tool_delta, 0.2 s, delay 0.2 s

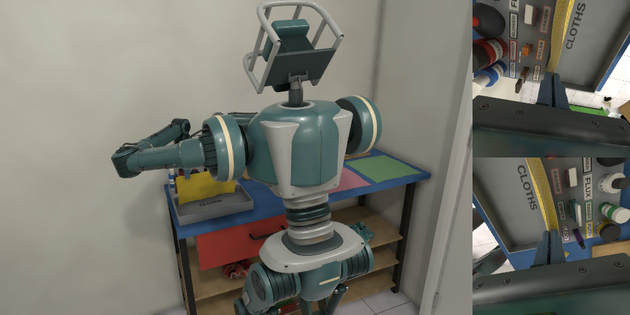R -95 550 1247, 0 100 0, -31 0 95, 2. L -237 549 1198, 0 100 0, 31 0 -95, 2. Base. Camera 685, -2 37 93, 100 6 0

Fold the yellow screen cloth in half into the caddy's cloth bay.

R500495505499499500498 L500505505501501500498 B500500500
